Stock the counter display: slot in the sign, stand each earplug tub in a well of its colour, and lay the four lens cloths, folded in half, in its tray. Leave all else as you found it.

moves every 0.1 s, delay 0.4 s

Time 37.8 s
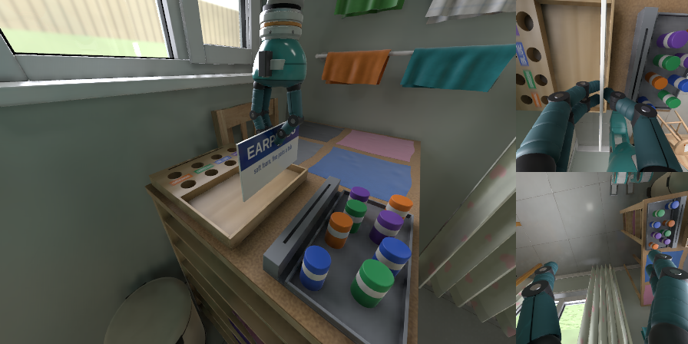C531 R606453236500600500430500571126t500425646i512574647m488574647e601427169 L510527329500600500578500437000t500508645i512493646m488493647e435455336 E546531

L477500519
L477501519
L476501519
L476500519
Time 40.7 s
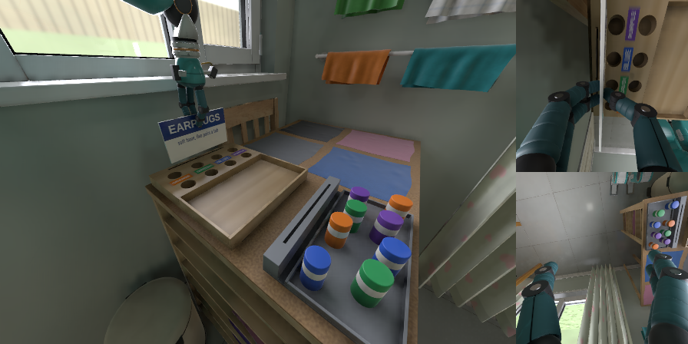C531 R606453236500600500430500571126t500425646i512574647m488574647e601427169 L458532372496600503577505436000t500508645i512493646m488493647e405450324 E546531

L498503501
hold
hold
hold
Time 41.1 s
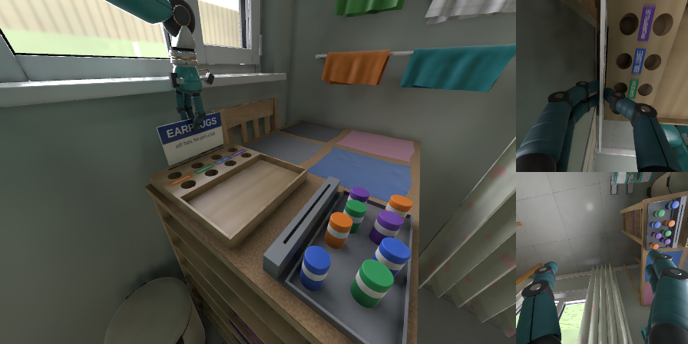C531 R606453236500600500430500571126t500425646i512574647m488574647e601427169 L455535375495600504577506436000t500508645i512493646m488493647e405451325 E546531

L501501499500501500500
L501503498
L501503498499500500500
L501502499
hold
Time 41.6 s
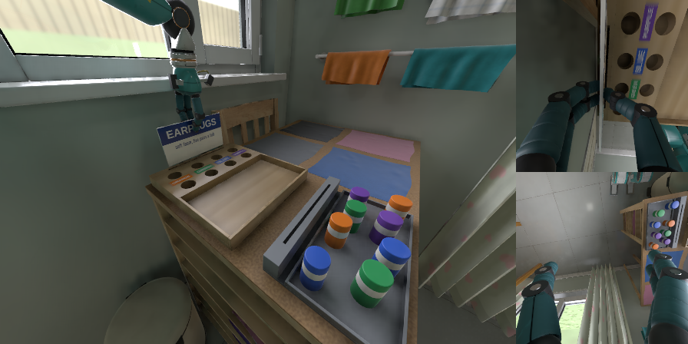C531 R606453236500600500430500571126t500425646i512574647m488574647e601427169 L454536375495600504577506436000t500508645i512493646m488493647e405451325 E546531

L500501500
Li500512494
hold
hold
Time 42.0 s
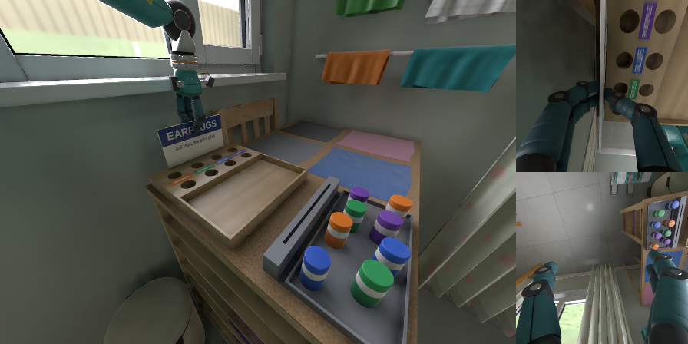C531 R606453236500600500430500571126t500425646i512574647m488574647e601427169 L455537374495600503576506435000t500508645i512493646m488493647e405451325 E546531

L500500499
hold
L500500499
L500501499
L500502500
L500502500
